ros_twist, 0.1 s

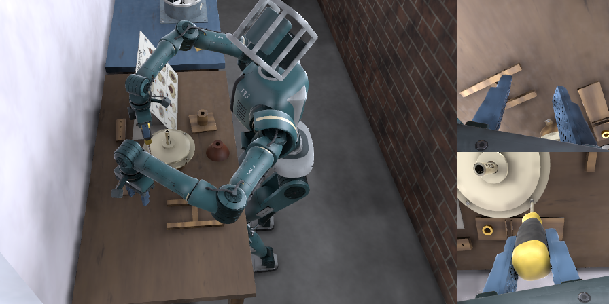R 469 99 267, 0 1 -100, -29 96 1, 29. L 455 391 281, 0 -1 -100, 81 -58 1, 46. Base. Camera 221 1126 1371, -3 -64 -76, -100 1 3

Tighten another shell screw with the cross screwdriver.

right_twist: {linear: {x: -0.007, y: -0.001, z: 0.000}, angular: {x: 0.00, y: 0.00, z: 2.10}}
right_gripper: {position: 0.000}
left_twist: {linear: {x: 0.000, y: 0.000, z: 0.000}, angular: {x: 0.00, y: 0.00, z: 0.00}}
left_gripper: {position: 0.046}
cmd_vel: {linear: {x: 0.000, y: 0.000}, angular: {z: 0.00}}
